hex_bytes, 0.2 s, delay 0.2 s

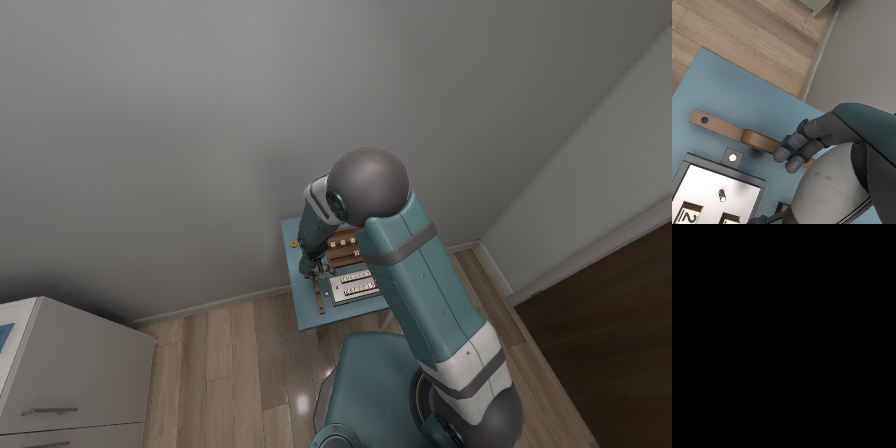R -36 802 345, 56 83 2, -83 55 10, 55, tips 16 12 125, 24 81 125, 6 82 126. Base. Head 14 56. Camera 899, 0 83 56, 100 0 0

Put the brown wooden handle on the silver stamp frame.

8048728128277B47596F680080080080080D8008008057F4800800800800800
